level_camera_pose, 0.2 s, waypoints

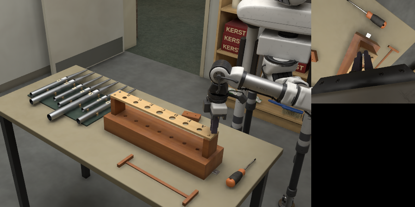R 217 762 1110, -1 100 0, 5 0 -100, 8. Base. Camera 933, 1 51 86, 100 -1 0
R554690528499600500505500400008 B500500500

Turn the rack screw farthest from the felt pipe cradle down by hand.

R554690528499600500512500401015 B501500500
